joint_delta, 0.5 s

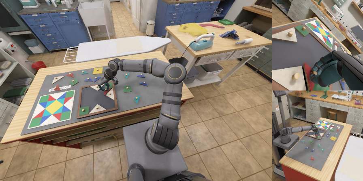R joints 36 56 83 99 -35 48 -34, 437 255 47, -3 -1 -100, 12 99 -1, 8, tips 12 28 104, 18 48 105, 3 48 105. Torso joints 491. Base. Head -14 54. Camera 10 141 573, 56 -14 -81, -25 -97 0

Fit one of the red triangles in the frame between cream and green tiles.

R511507496506497496490501t500499500i500501500m500501500 B500500500
